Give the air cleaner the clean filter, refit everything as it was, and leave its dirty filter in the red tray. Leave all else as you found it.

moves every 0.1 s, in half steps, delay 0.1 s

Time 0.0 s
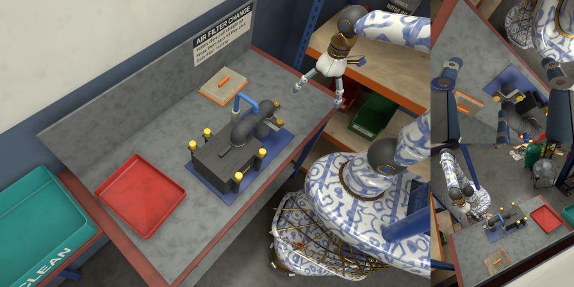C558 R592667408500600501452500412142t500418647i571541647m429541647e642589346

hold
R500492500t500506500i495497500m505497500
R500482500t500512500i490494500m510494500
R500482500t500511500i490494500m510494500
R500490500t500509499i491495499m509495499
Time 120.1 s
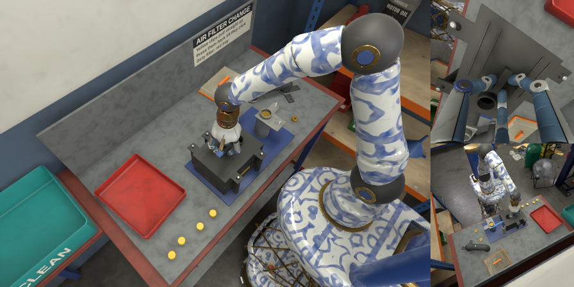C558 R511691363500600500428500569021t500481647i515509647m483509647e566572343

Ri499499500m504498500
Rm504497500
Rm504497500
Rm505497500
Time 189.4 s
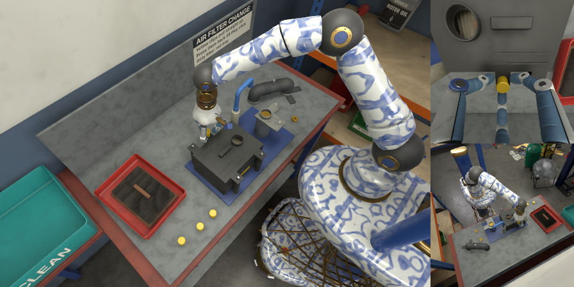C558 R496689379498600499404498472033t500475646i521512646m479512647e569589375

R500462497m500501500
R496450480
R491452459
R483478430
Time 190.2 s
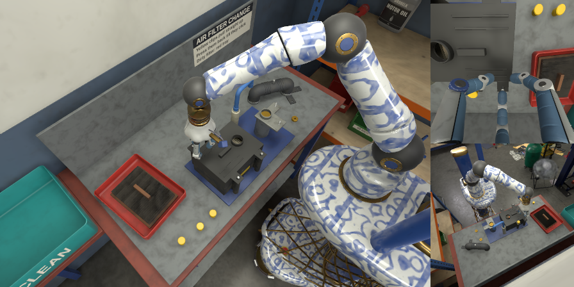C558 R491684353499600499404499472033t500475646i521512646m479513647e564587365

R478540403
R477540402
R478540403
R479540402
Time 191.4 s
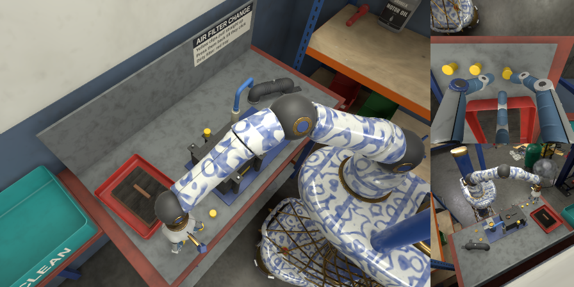C558 R478708294500600499404499473033t500475646i521512646m479513647e542610332

R498502493
hold
R500500500
R500500500
hold
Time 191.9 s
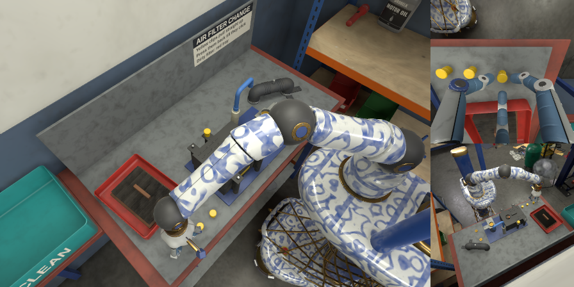C558 R478709293499600498404499473033t500475646i521512646m479513647e541611332

hold
R497518503501502501500
R493538504
R494544503
R497540503
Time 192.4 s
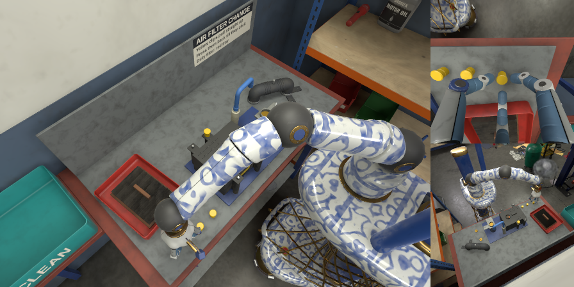C558 R477714294499600499404499473033t500475646i521512646m479513647e540615331

R500524503500500500500
hold
hold
Rt500502500i498499500m502498500
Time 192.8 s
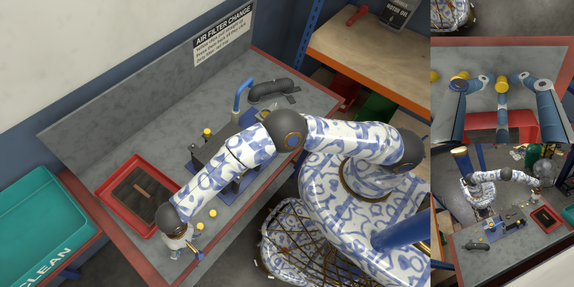C558 R477718294499600499404499473033t500475646i521512646m479513647e539617331

Rt500505500i496498500m504497500
Rm504497500
Rt500505500i496498500m505497500
Rt500505500i496498500m505497500
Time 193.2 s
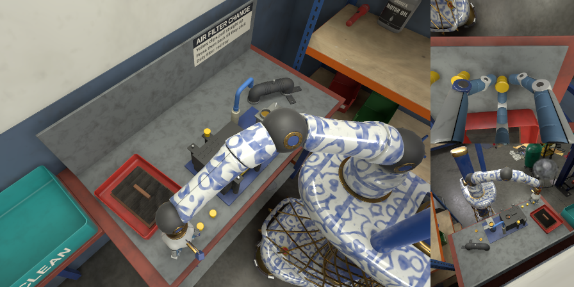C558 R477718294499600499404499473024t500480646i518510646m483510647e539617331

Rt500505500i496498500m505497500
Rt500505500i496498500m505497500
Rt500501500i496498500m501500500
Rt500503498i496498498m505497497
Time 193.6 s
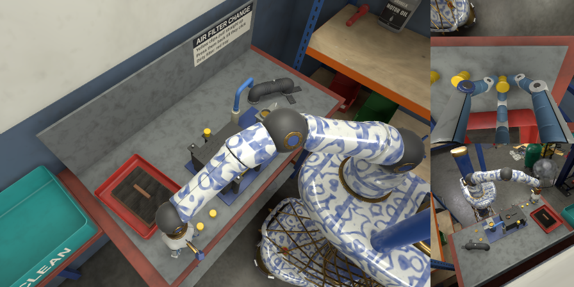C558 R477718294499600499404499473017t500484647i515509647m486508648e539617331

Rt500508496i489494494m512493493
Rt500512494i486492491m516490490
Rt500510496i489493494m513493493
Ri489494494
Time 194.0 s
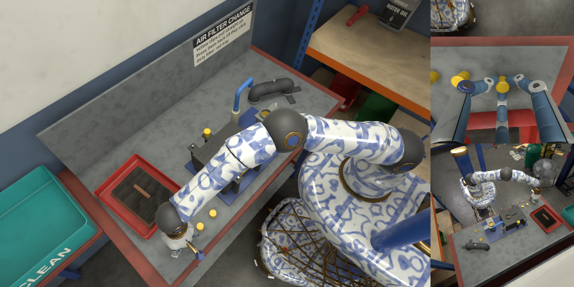C558 R477718294499600499404499473014t500485646i514508646m487507646e539617331

hold
hold
R500480503e503492511
R502458513
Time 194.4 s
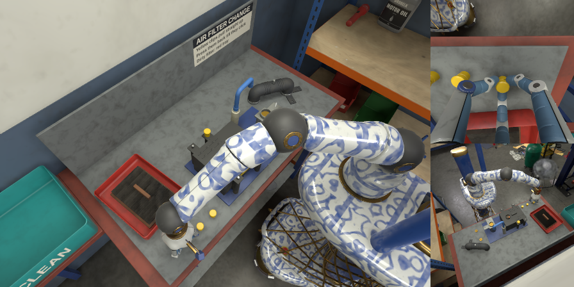C558 R477717294499600499404499473014t500485646i514508646m487507646e539616332

R504448537
R506446561
R509448579
R510454586t500509495i488494493m513492493
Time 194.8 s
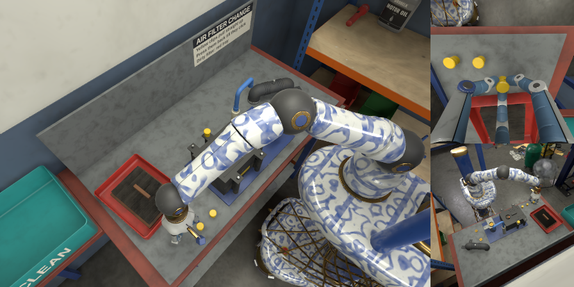C558 R478705306498600499404498473014t500485646i514508646m487507646e544606340

R510458589t500510495i487493493m514492492
R510460589t500511494i486493492m514491491
R510462592
R510462592
